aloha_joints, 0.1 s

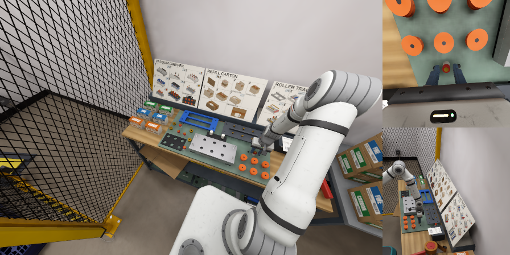R joints 1 43 117 0 20 -7, 522 -11 827, 0 0 -100, -10 99 0, 33. Torso joints 549. Base. Camera -9 184 1573, 55 28 -79, 46 -89 0
[0.023, 0.751, 2.045, -0.003, 0.343, -0.124, 0.30, 0.549, 0.000, 0.000, 0.000]

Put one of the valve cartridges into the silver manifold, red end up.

[0.023, 0.752, 2.044, -0.003, 0.343, -0.124, 0.00, 0.549, 0.000, 0.000, 0.000]
